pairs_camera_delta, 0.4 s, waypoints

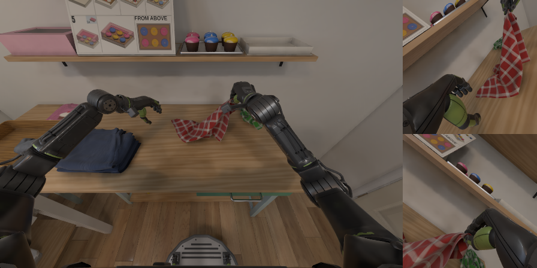R 138 -153 588, -8 10 99, -9 -99 10, 0, tips 15 39 125, 19 53 126, 5 51 127, -12 47 121, -28 49 109. L -222 -83 631, 14 49 86, -50 78 -37, 55, tips 15 -12 124, 21 -82 126, 4 -82 125, -12 -82 122, -28 -84 109. Base. Head 0 46. Camera 1431, 0 -70 -72

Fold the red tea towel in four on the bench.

R: position x=-8 y=-16 z=-37 rotation rx=+6.5 ry=-2.6 rz=-1.5 thumb thumb_x=+5 thumb_y=+37 thumb_z=-19 index index_x=+0 index_y=-20 index_z=-9 middle middle_x=+0 middle_y=-13 middle_z=-7 ring ring_x=+0 ring_y=+0 ring_z=+0 little little_x=+0 little_y=+0 little_z=+0 | L: position x=+0 y=+0 z=+0 grip=+1 thumb thumb_x=+0 thumb_y=+1 thumb_z=-1 index index_x=+0 index_y=+0 index_z=-1 middle middle_x=+0 middle_y=-1 middle_z=+0 ring ring_x=+0 ring_y=+0 ring_z=+0 little little_x=+0 little_y=+1 little_z=+0 | base forward=+0 left=+0 turn_left=+0.0
